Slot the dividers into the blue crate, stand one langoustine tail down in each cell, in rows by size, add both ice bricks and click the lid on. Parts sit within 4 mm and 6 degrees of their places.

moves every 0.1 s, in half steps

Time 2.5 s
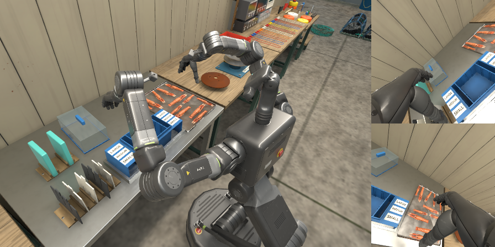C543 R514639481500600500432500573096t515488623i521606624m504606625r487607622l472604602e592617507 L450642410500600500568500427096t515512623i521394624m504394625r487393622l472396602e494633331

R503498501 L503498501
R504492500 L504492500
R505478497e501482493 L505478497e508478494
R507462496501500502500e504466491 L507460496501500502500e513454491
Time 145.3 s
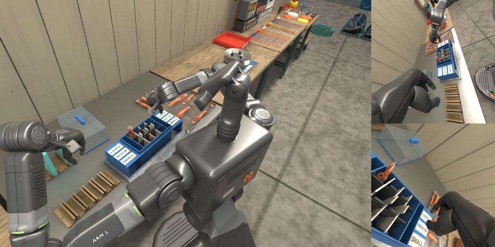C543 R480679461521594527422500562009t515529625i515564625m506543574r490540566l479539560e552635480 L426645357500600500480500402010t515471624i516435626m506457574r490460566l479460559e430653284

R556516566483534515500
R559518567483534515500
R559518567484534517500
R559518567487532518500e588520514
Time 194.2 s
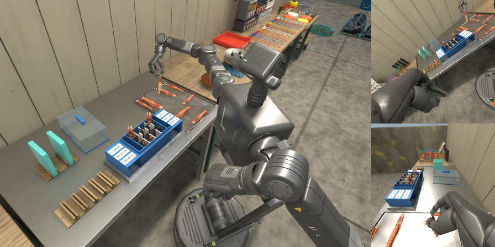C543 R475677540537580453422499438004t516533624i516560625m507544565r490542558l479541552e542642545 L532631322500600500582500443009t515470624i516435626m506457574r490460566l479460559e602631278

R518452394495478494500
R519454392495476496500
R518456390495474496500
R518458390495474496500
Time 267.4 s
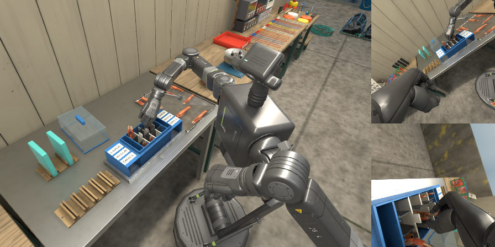C543 R467688444461592503491500400005t515532625i515560627m506544574r490540566l479539560e517644537 L532631322500600500582500443009t515470624i516435626m506457574r490460566l479460559e603631278

R500500500m500500497r500500497
R505500502500498504500l500500498
R514500502501498511500i500497499m500500498l501500498
R517500503500500513500
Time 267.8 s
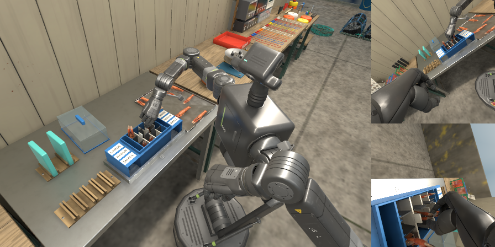C543 R468688444458591503492500400005t515532624i516560625m506544571r490540563l478539557e519644538 L532631322500600500582500443009t515470624i516435626m506457574r490460566l479460559e603631278

R516500501499500512500
R509500500
R504500500
hold
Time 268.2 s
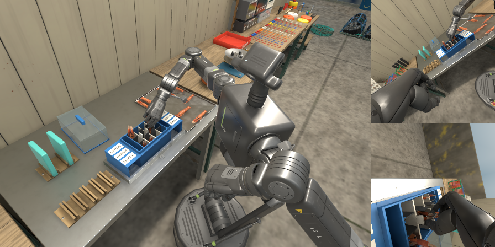C543 R471688444453588503492499400005t515532624i516560625m506544571r490540563l479539557e521644539 L532631322500600500582500443009t515470624i516435626m506457574r490460566l479460559e603631278

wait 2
Rt500498500i500499500
Ri500499500
Rt501498500i500499500
Rt501498500
Rt500497500
hold
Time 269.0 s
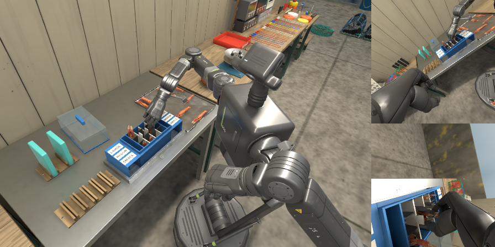C543 R471688444453588503492499400009t515527624i516559625m506544571r490540563l479539557e521644539 L532631322500600500582500443009t515470624i516435626m506457574r490460566l479460559e603631278

Rt499498500i500501500
Rt499497500
Rt499497500
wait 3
R497500499
R496500497
R498500496
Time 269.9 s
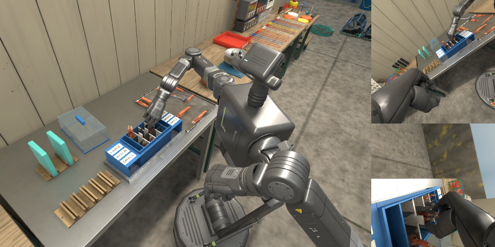C543 R470688444453588503492499400013t514524624i516560625m506544571r490540563l479539557e521644539 L532631322500600500582500443009t515470624i516435626m506457574r490460566l479460559e603631278

R498500496
R498498496
R498498496
R498498496
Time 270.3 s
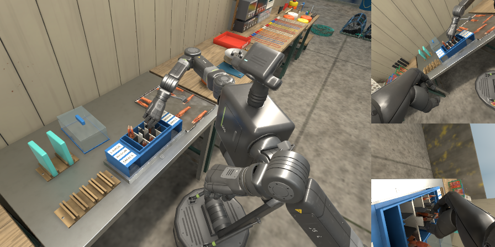C543 R470688443453588503492499400013t514524624i516560625m506544571r490540563l479539557e520644539 L532631322500600500582500443009t515470624i516435626m506457574r490460566l479460559e603631278

R498500496
hold
R497496499
R500478500
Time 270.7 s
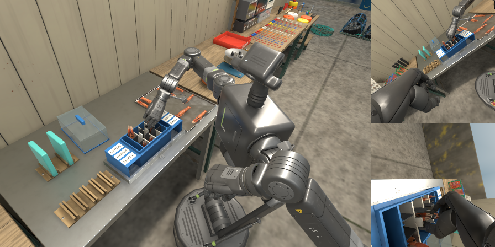C543 R470688443453588503492499400013t514524624i516560625m506544571r490540563l479539557e520644538 L532631322500600500582500443009t515470624i516435626m506457574r490460566l479460559e603631278

R503456501
R512438501
R517430503
R520438503
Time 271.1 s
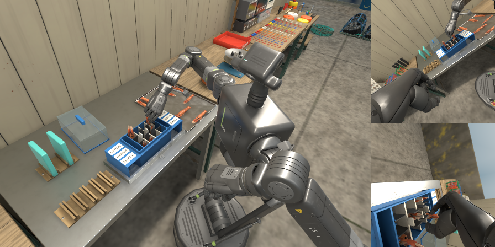C543 R473677443453588503492499400013t514524624i516560625m506544571r490540563l479539557e520642539 L532631322500600500582500443009t515470624i516435626m506457574r490460566l479460559e603631278

R515452503503500501500
R508472503
hold
hold
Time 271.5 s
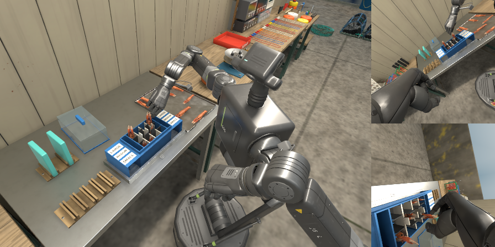C543 R475670444453588504492500400013t514524624i516560625m506544571r490540563l479539557e520641539 L532631322500600500582500443009t515470624i516435626m506457574r490460566l479460559e603631278

hold
hold
R497510499498500492500t501504500i499506500m500500503r500500502l500500502
R497522499497500486500
R498534501498500479500r500500502
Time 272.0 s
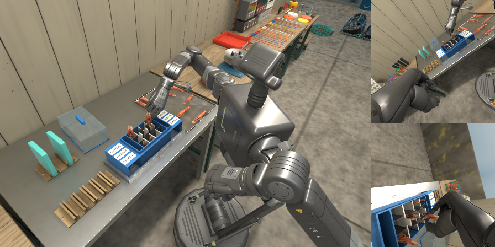C543 R475673444457590503492500400012t515526624i515564625m506544573r490540564l479539558e520641538 L532631322500600500582500443009t515470624i516435626m506457574r490460566l479460559e603631278

R498540501499500476500m500500501r500500502l500500502
R496542500497500477500r500500501l500500501
R496540500498500483500
R494536501500500491500
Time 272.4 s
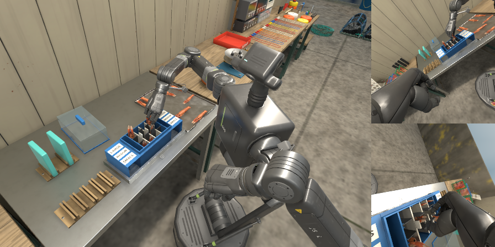C543 R475681444471596502492500400012t515528624i515565625m506544574r490540566l478539560e519643538 L532631322500600500582500443009t515470624i516435626m506457574r490460566l479460559e603631278

R494532501
R492528502
R494526501
R496516500
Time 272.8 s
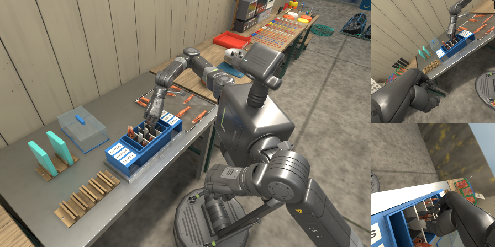C543 R474687444472596502492500400012t515528624i515565625m506544574r490540566l478539560e518644538 L532631322500600500582500443009t515470624i516435626m506457574r490460566l479460559e603631278

hold
hold
Rt500503500i500497500
Rt500505500i501495500
hold
